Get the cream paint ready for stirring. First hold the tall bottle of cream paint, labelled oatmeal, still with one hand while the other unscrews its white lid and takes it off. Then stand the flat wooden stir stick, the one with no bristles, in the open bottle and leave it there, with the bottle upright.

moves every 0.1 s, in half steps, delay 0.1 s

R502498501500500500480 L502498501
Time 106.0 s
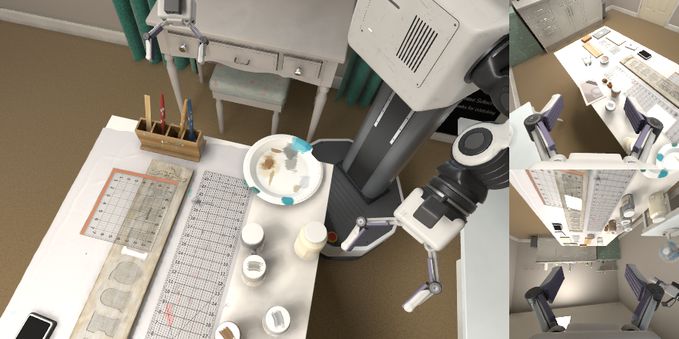C563 R460649387495557418600499494096e494555468 L544631271442557441438516577096e627540304

R500500497501500498500 L497510500504504498500
R496500492502500497500 L490530500510508493500
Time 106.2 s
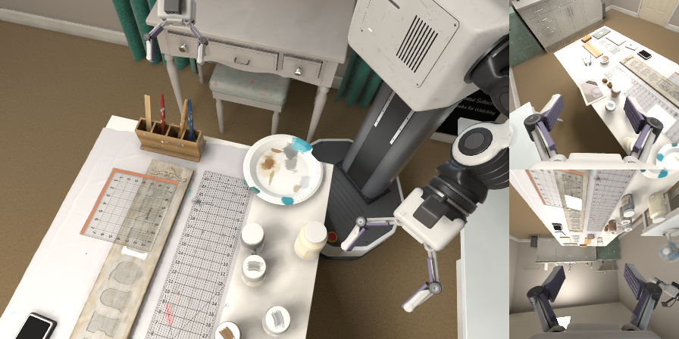C563 R460649387496557418600499494076e494555468 L544631271442557442439515577096e627540304

R489502484505498496500 L483556499520516487500
R483504477508498493500 L474580501528524483500
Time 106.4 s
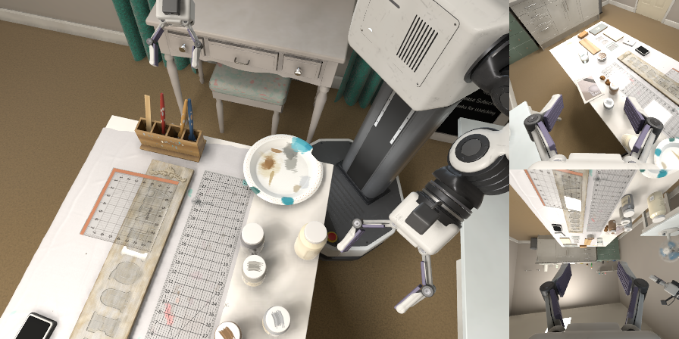C563 R459649386497559419600498494076e493555465 L542637271442563449443513581096e625543300

R479506471510498490500 L470596502533534483500
R476506466513498490500 L471604505537540485500
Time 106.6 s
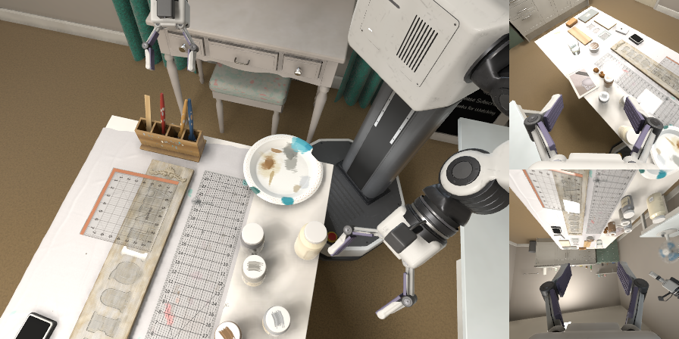C563 R457650384499561420600495495076e493555462 L539644271441570459450509586096e624545297

R477506465516496489500 L476602509536546490500
R480508464517496488500 L481600511534550496500
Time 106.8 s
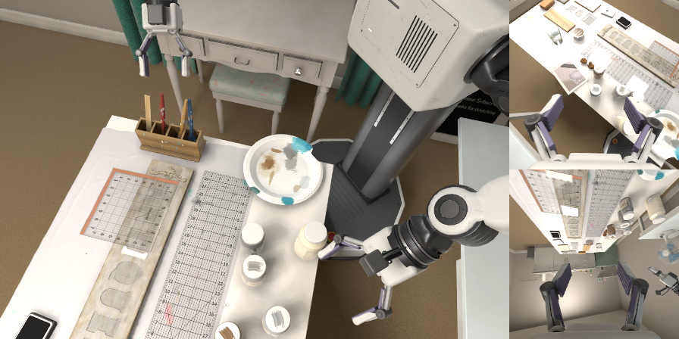C563 R454651380502564424600492496076e493555455 L536655271441577477463500593096e622552288

R482512464520498487500 L490598510532554502500
R485516463521498489500 L501596508528554506500
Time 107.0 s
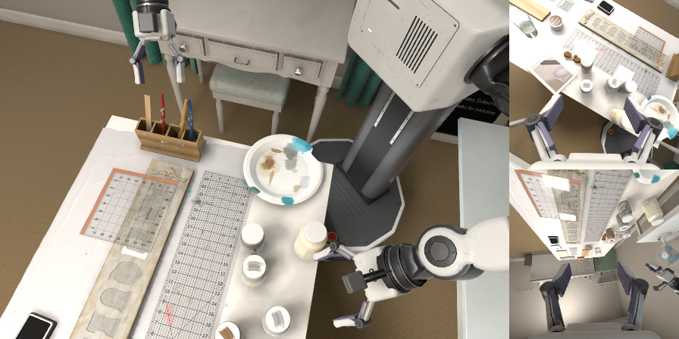C563 R452652375507571429599486496076e493556444 L533667273439579502485486598096e619565277

R489518461523500490500 L514594505526552512500
R492518464524500488500 L522594504527550518500
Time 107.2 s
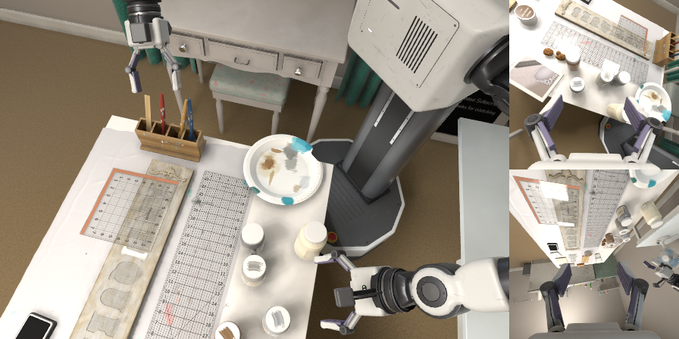C563 R450654371510576436598483496076e493558436 L534677273438576520503477597096e617574271

R495518464526502489500 L530590503525548524500
R497520465529502492500 L535582504524542528500
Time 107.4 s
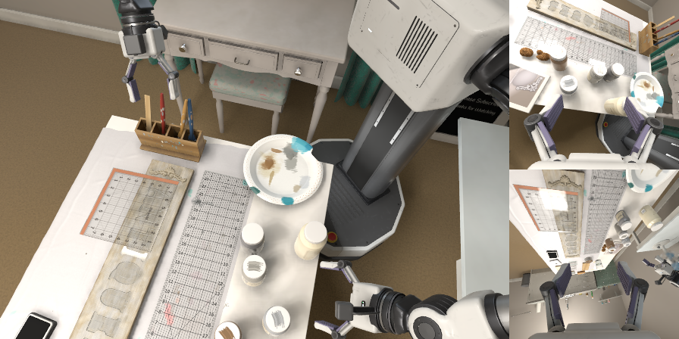C563 R449656367514581443598479493076e494561429 L537687273438569537522469593096e614584266

R497520465529504495500 L539574505520538533500
R500520464531506496500 L541568506515534537500
